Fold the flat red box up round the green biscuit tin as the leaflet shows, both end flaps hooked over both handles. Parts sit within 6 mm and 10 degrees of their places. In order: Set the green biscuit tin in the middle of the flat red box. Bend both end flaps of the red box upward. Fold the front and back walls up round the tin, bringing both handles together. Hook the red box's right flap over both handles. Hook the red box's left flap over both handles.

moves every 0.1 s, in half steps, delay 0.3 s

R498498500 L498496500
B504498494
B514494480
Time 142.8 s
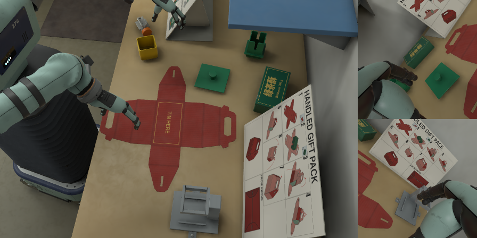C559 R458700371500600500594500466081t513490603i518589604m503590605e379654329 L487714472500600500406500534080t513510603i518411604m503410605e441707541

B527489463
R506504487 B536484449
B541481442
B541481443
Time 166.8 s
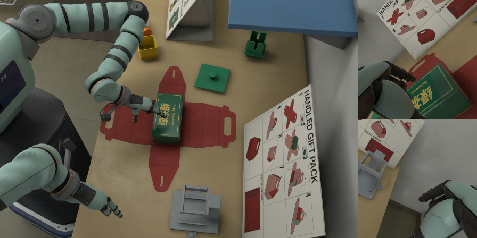C559 R453703315499599512588506453060t513490603i513588604m505537563e370655278 L472747399519598496402519495060t513510603i513411604m505463562e460704472

R505514599577528515500e524526503
R506506607586534522500e528530505
R510494610595544531500e533534508
R514482608604554540500e531538507
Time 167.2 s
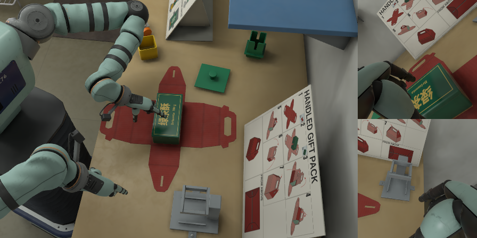C559 R454707335498583556578536449060t513490603i513588604m505537563e375659279 L472747399519598496402519495060t513510603i513411604m505463562e460704472

R523470599609560550500e531544507
R535460584616566563500e533550510
R549458564618572575500e533552512
R560456541622574584500e529552511
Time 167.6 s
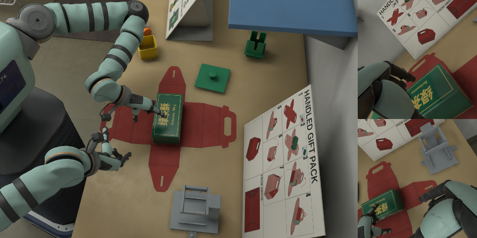C559 R459702360515523596543586473060t513489603i513588604m505537563e382666281 L472747399519598496402519495060t513510603i513411604m505463562e460704472

R566454517625574586500e525554511
R569456492628574584500e521554510
R564468469627576586500e515550508
R554494452625574588500e511550507
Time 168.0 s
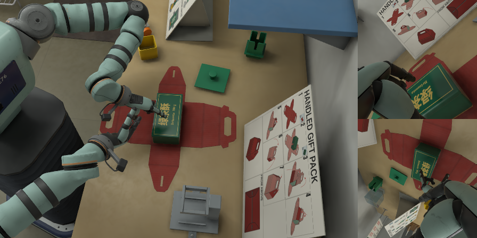C559 R474691369570468564491585552060t513489603i513588604m505537563e388676283 L472748399519598496402519495060t513510603i513411604m505463562e460704472

R538524444619572588500e511548509
R520550446613570587500e509546509
R499574454605568586500e509546509
R480584466593566583500e507542511
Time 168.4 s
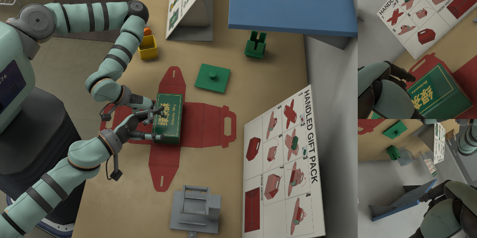C559 R488691357600502493507501600060t513489603i513588604m505537563e391685285 L472747399519598496402519495060t513510603i513411604m505463562e460704472

R462586476580562577500e507536511
R449580488567556572500e507532511
R442572496553550566500e505530511
R440560499542544559500e505524511
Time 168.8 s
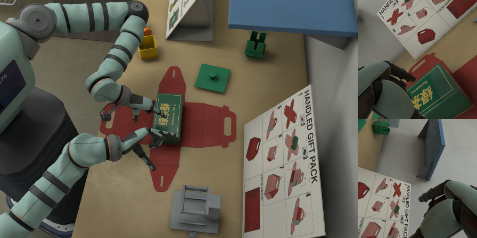C559 R484711349566571477565460565060t513489603i513588604m505537563e392693287 L472747399519598496402519495060t513510603i513411604m505463562e460704472

R441548502533540552500e505520511
R447536504525532545500e505518509
R455524505518524534500e503514508
R463516504511518525500e501510506
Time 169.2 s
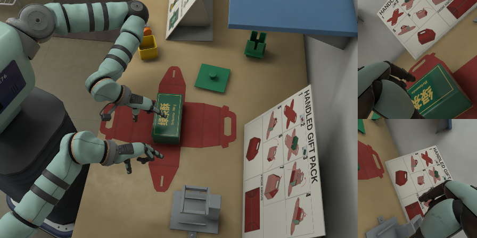C559 R470727349522597491595481525060t513489603i513588604m505537563e393699289 L472748399519598496402519495060t513510603i513411604m505463562e460704472

R476508501506512517500e502506504
R486504500503506510500e504504504
hold
hold
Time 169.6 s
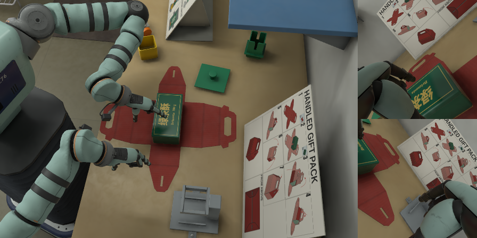C559 R462731350502600500599498510060t513489603i513588604m505537563e393702290 L472747399519598496402519495060t513510603i513411604m505463562e460704472

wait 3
R496496500
R494494499
hold
hold
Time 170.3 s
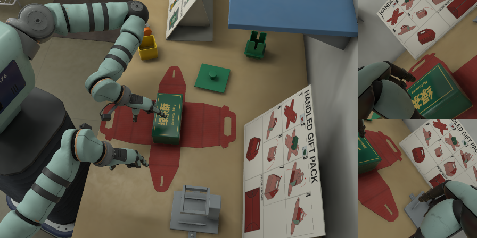C559 R461732350500600500600500509060t513489603i513588604m505537563e393702290 L472747399519598496402519495060t513510603i513411604m505463562e460704472

hold
Le494526501
Le479562504
Le468586502
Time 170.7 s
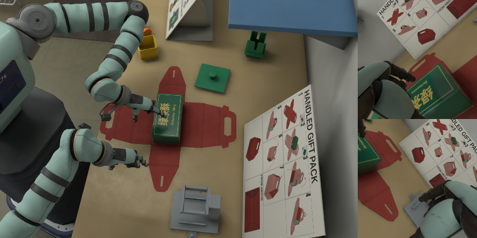C559 R461731350500600500600500509060t513489603i513588604m505537563e393701289 L472747399519598496402519495060t513510603i513411604m505463562e460704472

L496498500e460592496
L496498500e455596489
Le450596482
Le452580479
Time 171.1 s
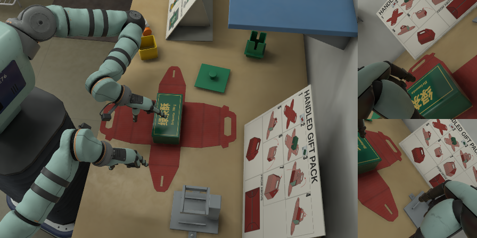C559 R461731350500600500600500509060t513489603i513588604m505537563e393701289 L472747399518598496402518495060t513510603i513411604m505463562e454720473

R498496500
Le490512495
hold
hold
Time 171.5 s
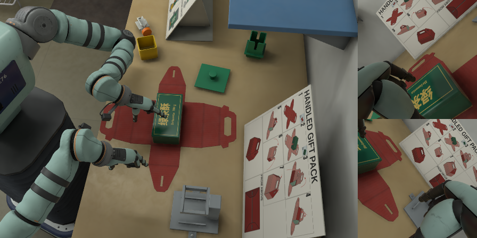C559 R461731350500600500600500509060t513489603i513588604m505537563e393701290 L472747399518598496402518495060t513510603i513411604m505463562e445736469

R498500500i500499500 L500498504i499503501
R504508500t500506501i500494501 L503500527502504502500t500495501i499510499
R512520503t500509499i500489494 L508502553502508504500t500491500i499513495
R518530504t500512495i500490491 L514502578501510506500t500488495i500511492
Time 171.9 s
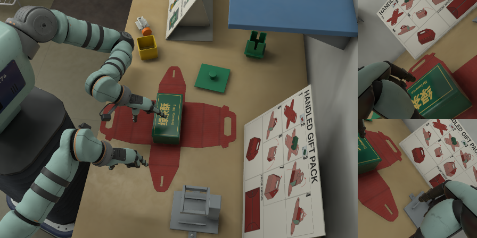C559 R461731350500600500600500509060t513489603i513587605m505537563e393702290 L472748399519598496402519495060t513510603i513411604m505463562e444736470

R522536504t500513488i500492488 L516504594503510508500t500487489i501510488
R523542507t500512488i500493489 L519504601503512508500t500489487i501510491
R526544505500500498500t500511491i500490494 L519504599503514508500t500490490i501510494
R526544503t500502499i500499499 L518504597503512508500t500491495i500503498
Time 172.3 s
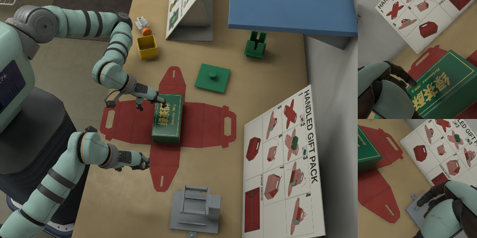C559 R465738351499600500600501509039t513503600i513573598m505537563e394706292 L475749415514599496401514502039t513497600i513427597m505463562e440724491

R526546503t500507499i501493497m500500498 L518504597501512508500t500497498i500503500
R526548503t500501499i500497499m500499500 L517504598501514506500t500497499i500500501
R524548505i500498499 L518506597503514506500t500497499i500504499m500500499e441426540
R518548504t501502499i500500501m500500501 L518508597503512508500t500499500i500502500m500501500e444462530
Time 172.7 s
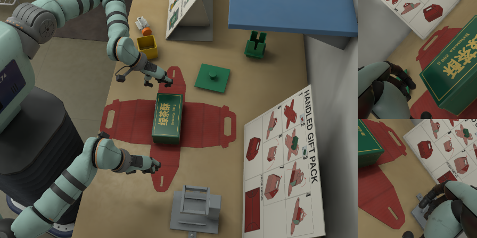C559 R472749352499600500600501510028t513511593i513566593m505537562e396712297 L480751438507600497401508512024t513486591i513435591m505463562e427702512

R512548501t501504499i501495499m500500499 L516514592503512508500t500499500i500503499m500501500
R506544501t501510498i502489497m500500497 L510540572504508504500t501494499i501508498m500500498
R500538500t500500499i500499500m499500500 L505566545502504502500t501500500i500501500m500499500
R498530498500500498500t500499500i499504501m500500501 L502566520t500500501i499498501
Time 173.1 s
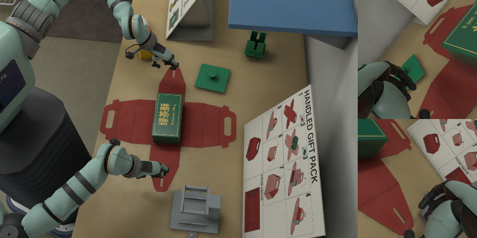C559 R477760353499600500600501509022t514515591i514562591m505537562e396717302 L485753459501600499403501523021t513485590i514438591m505464562e414690519

R498522498 L498550504502500500500t500502501
L496526498m500500501
R496500500 Li500499500
hold
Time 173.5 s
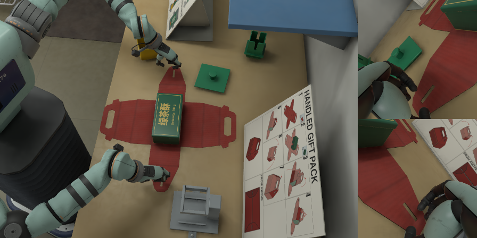C559 R477768353500600500600500510020t514517590i514562591m505536562e395721304 L486767465500600500403500525020t514483591i514439591m505463562e412698519

hold
hold
hold
R500508498 L500508500
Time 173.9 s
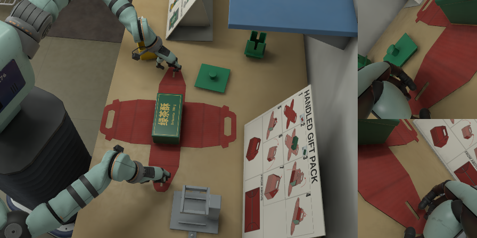C559 R477768353500600500600500510021t514516590i514562591m505536562e395721304 L486768465500600500403500525020t514484591i514438592m505463562e412699519

R500518498 L500518498
R498518500 L498516498
R498512500 L498512500
hold
L496504500i500499501
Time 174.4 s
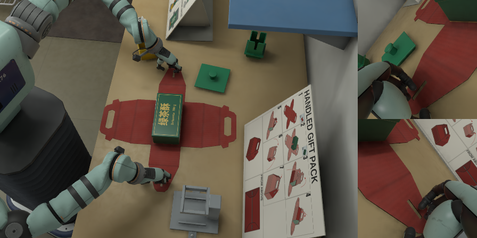C559 R477772353500600500600500510021t514516590i514563591m505536562e395723305 L486772465500600500403500525020t514484591i514438592m505463562e412702519

R498502500
Ri500500501 Li500499502
Rt500503500i500498501 Lt500497500i500501502
Rt500505500i500496501 Lt500495500i500504502
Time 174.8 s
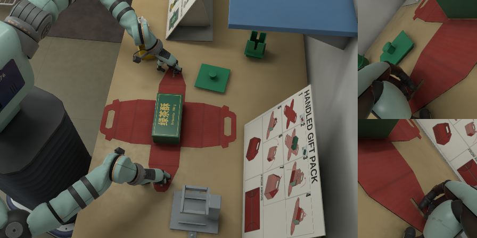C559 R477772353501600500600499510021t514516590i514563590m505536562e395723305 L486772465501600500403501525020t514484591i514438590m505463562e412703518

hold
Ri500496501 Li500504501
Ri500496501 Lt501498500i501504501
Rt500501500i500496501 Li501504501
Rt500502500i500496501 Lt500498500i500504501
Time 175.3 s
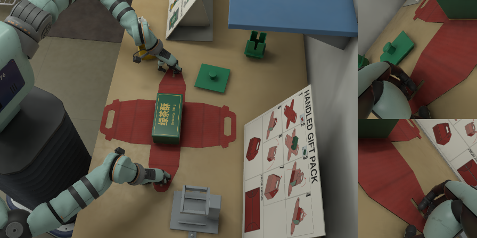C559 R477772353501600500600499510015t514520590i514560591m505536562e395723305 L486772464501600500403501525015t514480591i514440591m505463562e412703518

Rt501503500i500501500 Lt500498500i500504501
Ri500501500 Lt500501500i500504501
Rt501503500 Lt500502500
Lt500499499i500501500
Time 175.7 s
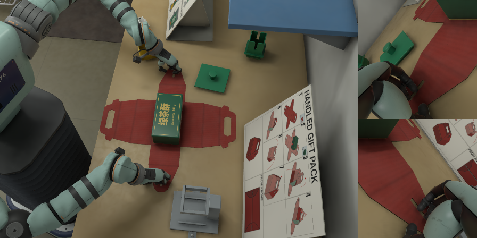C559 R477772353501600500600499510012t514522590i514557591m505536562e395723305 L486772464501600500403501525012t514478591i514443591m505463562e412703518

Rt500499499i500499500 Lt501494498i501505498m500500498
Rt500503498i501495499m500500498 Lt501490496i502509496m500500497
Rt501508497i502491497m500500497 Lt501490496i502510496
Rt501509497i502490497 Lm500500497
Rt501510496m500500497 Lm500500497
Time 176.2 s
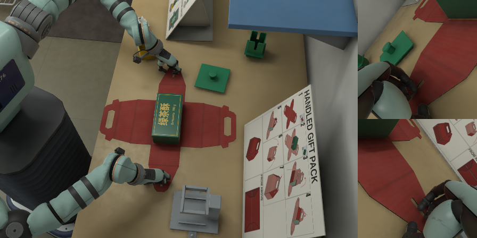C559 R477773353501600500600499510011t514524590i514558591m505536562e395723305 L486772464501600500403501525011t514477590i514443591m505463561e412703518

Rm500500497 Lt501490496
Lm500500497
Rm500500497
L496500500
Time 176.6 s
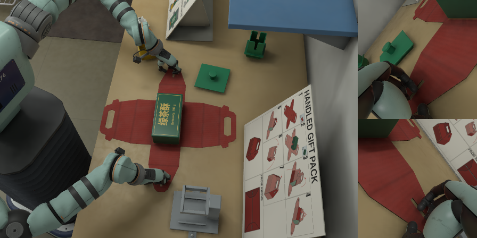C559 R477772353501600500600499510011t515524590i514558591m505537558e395723305 L486772464501600500403501525011t514477590i515443591m505463557e412703518

R498490500494500501500 L496492500506500501500m500500498
R498480502488500501500m500500498 L496482498512500499500
R498468504482500502500 L496468496518500498500
R497462506478500502500 L497462492522500498500m500499498
R499458510474500501500 L497460488526500499500
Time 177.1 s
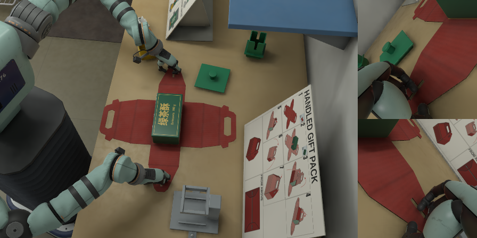C559 R477771353500600497600500509011t515524590i515558591m505537555e396722305 L486772465501600503403500525011t514477591i515444591m505463555e413702518

R498458514472500503500i501490496m500501499 L496458485528500499500
R498460518472500503500 L496458481528500499500
R498460520472498503500 L496460479528500499500
R500462522473498503500 L496462479526502499500
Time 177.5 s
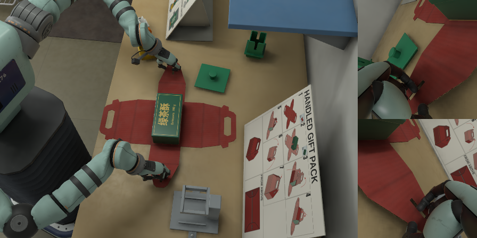C559 R477764354499598479600503509011t514524591i514558591m505537554e401716310 L486764463502598521403497524012t514477591i514444591m505462553e420697516

R500464522473500503500 L496464477526502499500
R499466526474500501500 L495466475526500499500
R499468526474500501500e525474549 L495468473526500499500
R499472526475500503500 L497472472524500499500
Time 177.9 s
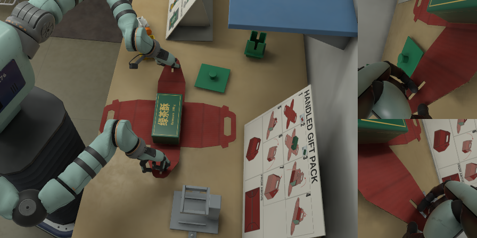C559 R478756357497591459599507508011t514524591i514558592m505538553e406711318 L486756460504591541403493524012t514477591i514443592m505462552e428697511

R499476526479500504500 L497476473522500500500
R500480522482500502500 L496480477518500500500
R498484518486500500500 L496486481512500499500
L497492488506502501500
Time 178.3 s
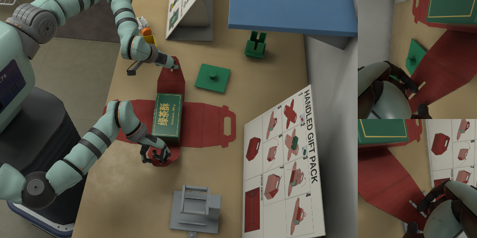C559 R478750361496582442599510507011t514524591i514557592m505538553e411706328 L485750456505582558403490521012t514477591i514444592m505462552e436703504

hold
L498498496500500500500
hold
R498498502
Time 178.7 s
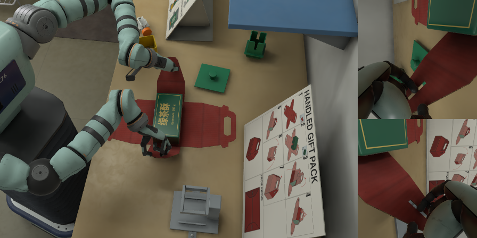C559 R478747364495577436599511505011t514524591i514558592m505538553e412705332 L485747453505577564403489521012t514477591i514444592m505462552e439705501

Rt501508497i501492497 Lt501492497i501508497
R496498502t500503499i500497499 L496500498t500497499i500503499
Rt500499500i500501500 L494500497t500501500i500499500
R494498501t500498500i500501500 Lt500502500i500498500
R492496503500498500500t500497501i500503500 L494496495t500503501i500498500
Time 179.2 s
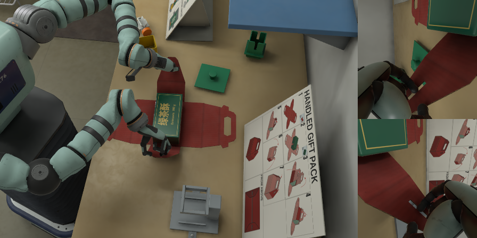C559 R478747364495577436599511506011t514524591i514558592m505538553e412705332 L485747453505577564403489521012t514477591i514444592m505462552e439705501

R485488512504494502500t499494501i499504500m500500502 L504488484498500500500t500506500i500495500m500501503
R475484525508488505500t500494501m500500505 L517484472494498499500t500505500m500501506
R464490530513480506500t500495500i500503500m500498506 L536490462486496500500i499496500m500502506
R452500531519474508500t500497499m500499506 L555498456480496500500m500501506
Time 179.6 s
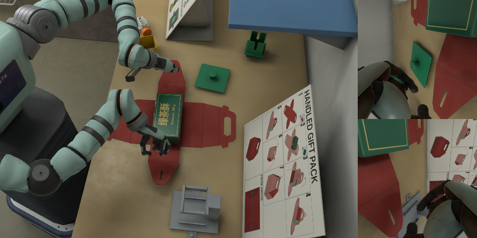C559 R477747365496577436599511507014t514522591i514559592m505538553e411706331 L485747452505577564403489521015t513479591i514442592m505462553e440706500

R448504531519472510500m500500505 L561502454478496498500m500500504
R448504531519472510500 L561504454478496498500m500499503
R448506531521474510500 L563504455478496498500
R448506533521474510500 L563504455476496497500m500500501
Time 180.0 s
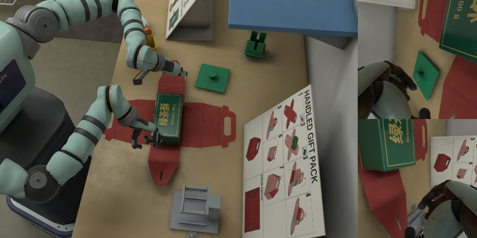C559 R469746372502584445596514525021t513516591i514563592m505536560e410708325 L495746443503584555402491519020t513484591i513437592m505464560e445711493

R448504533519472508500 L561504454476496497500
R448506531519472508500 L561506456478496498500
R448506531521472510500 L563506457478494498500
R448504531521472510500 L563504455476494497500
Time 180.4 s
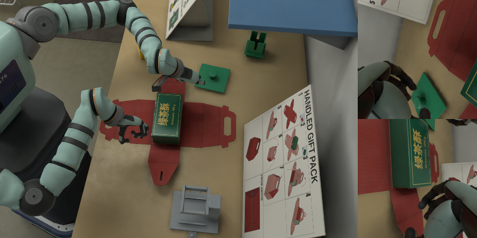C559 R459748380506591459587515546022t513516590i514563592m505537562e406713319 L509748433501592540402494516021t514484591i513437592m505463562e450716483

R448506531521472510500 L561504454476496497500
R448506533521472510500 L561506456478496496500
R450506533519470510500 L563506457478496496500
R450506531519470510500 L563506457476496497500
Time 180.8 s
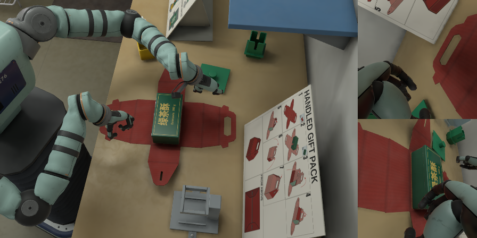C559 R448750388507597475574512566022t513516590i514563592m505537562e402719315 L524750422499597524401496513021t514484591i513437592m505464562e455718471

R455510527521472510500 L557518460478496498500
R459518526521474510500 L548532465480496496500
R466540520513482507500 L531548477489496495500
R474560515508490503500 L511558491
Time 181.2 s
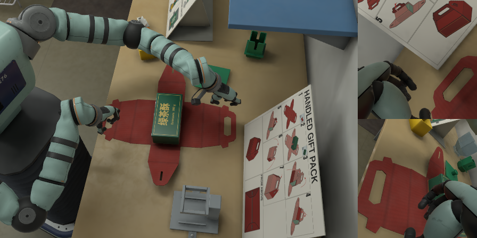C559 R437752396504599491557506582022t513516590i514563592m505537562e398725313 L538753412498600507400498510021t514484591i513437592m505464562e459717458

R485562508 L500550498498500498500
R494550501502498500500 L498536502
R496528500 L496518500
hold
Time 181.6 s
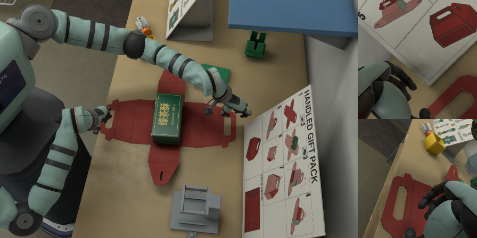C559 R431763400500600500546500589022t513516590i514563592m505537562e392734314 L544764408499600500400499508021t514484591i513437592m505464562e459720452

R498498498
hold
hold
hold
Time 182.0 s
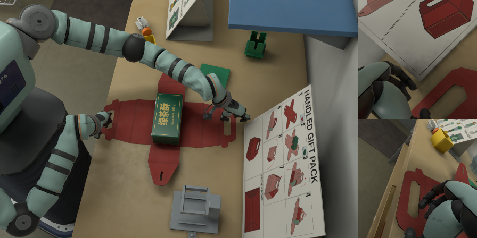C559 R431768400500600500546500589022t513516590i514563592m505537562e390736314 L544768408500600500400500508021t514484591i513437592m505464562e458721451

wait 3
R496508500 L496506502
R496520500 L494516501
R496520500 L494516501
R498512500 L496512500
R498506500
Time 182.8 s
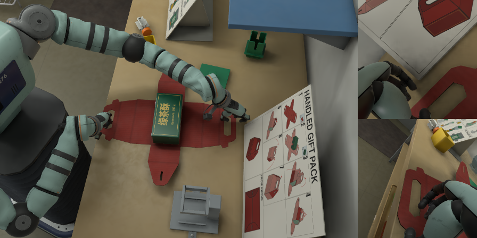C559 R431771400500600500546500589022t513516590i514563592m505537562e389737314 L543771408500600500400500508021t514484591i513437592m505464562e458722451

hold
hold
Rt501503500i500497500 Lt500497500i500503500
Rt501505500i500495500 Lt501495500i501505500
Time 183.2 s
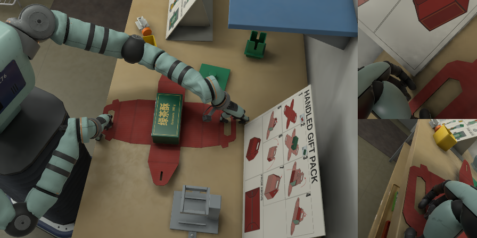C559 R431772400500600501546499589021t513516590i514563591m505537562e388738314 L543772408500600500400500508021t514484591i514437591m505464562e458722451

hold
Ri500496501 Li501505501
Rt500502500i500496501 Lt500498500i500504501
Ri500496501 Li500504501
Rt500502500i500495500 Lt500498500i500505500
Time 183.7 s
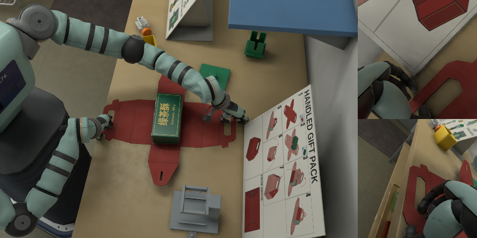C559 R431773400500600501546499589015t514520590i514558591m505537562e388738314 L543772408500600500400500508014t514479591i514442591m505464562e458722451

Rt500503500i500495500 Lt500497500i500505500
Rt500499500i501495500 Lt501497500i501505500
Rt500503499i500497499 Lt500497500i500500501
Rm500500498 Lt500497500
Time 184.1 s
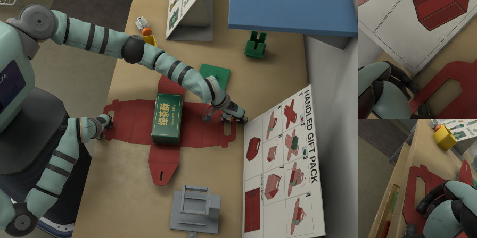C559 R431772400500600501546499589012t514522591i515555591m505537562e389738314 L543772408500600500400500508009t514477591i515447591m505464562e458722451

Rt500505499i500497499 Lt500497500i500499500
R498500498i501496499m500500497 Lt500497500
Lt500497500
Lt500501500
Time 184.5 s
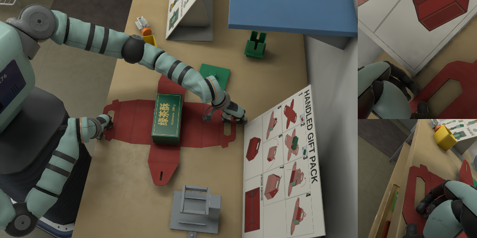C559 R431772400500600501546499589011t514522591i515555591m506537560e389738314 L543772408500600500400500508005t514473591i515447591m505464562e458722451

Lt500498498i500504499
Lm500500498
hold
Lt501497498i501505498m500500497
Lt501496498
Lt501495498i501506498m500500498
Lm500500498
Lt501494498i501507498m500500498
R498498500 L496496500500500498500t501493497i501507497m500500498
R498496500500500502500 L496492500500500496500t501492497i501508497m500500498
R498494500500500504500 L496488500499500492500
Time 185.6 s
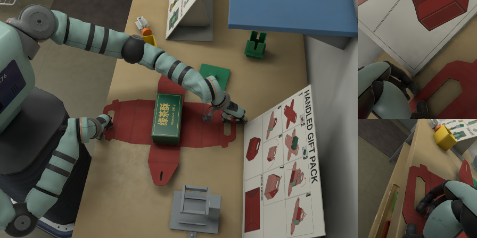C559 R431772400500600500546499589011t514522591i515555592m506537559e389738314 L543772408500600500400500508005t515473590i515447591m505464558e458722451

R498490498501500506500 L494482499499500488500t501491496i502509496m500499498
R498484498501500512500t500505498i500495498m500500499 L494476499500500486500t501490495i502510495
R500476498500500518500t500506497i500494497 L492470499498500482500
R504468500502500522500t501507497i501493497m500500498 L490464499499500476500
